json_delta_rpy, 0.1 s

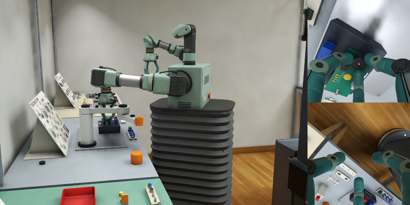R 422 -519 298, 0 1 -100, -69 72 1, 49, tips 0 -33 147, 28 16 146, -28 16 147. L 512 1 87, 0 0 -100, 0 100 0, 22, tips 0 19 147, 16 -9 147, -17 -10 147. Base. Camera -338 1688 522, 31 -93 -18, -95 -31 -1

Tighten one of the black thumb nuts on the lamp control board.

{"right": {"grip": 0.34}, "left": {"position": {"x": 0.2, "y": -0.6, "z": 0.0}, "grip": 0.04, "thumb": {"thumb_x": 0.0, "thumb_y": 1.3, "thumb_z": 0.1}, "index": {"index_x": 2.9, "index_y": -1.4, "index_z": 0.2}, "middle": {"middle_x": -2.3, "middle_y": -1.6, "middle_z": 0.3}}}
